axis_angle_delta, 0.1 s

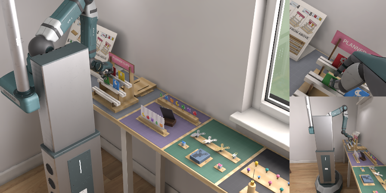R 176 -439 964, 24 -19 -95, -6 -98 18, 4, tips 15 33 125, 15 60 126, 6 44 74. Base. Camera -1612 891 2245, 62 -57 -54, -68 -74 -1

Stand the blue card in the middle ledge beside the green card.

position: 0.0 0.0 0.0; gripper: 0.0; thumb: 0.0 0.6 0.0; index: 0.1 -0.5 0.0; middle: 0.0 0.0 0.0
base: 0.0 0.0 0.0
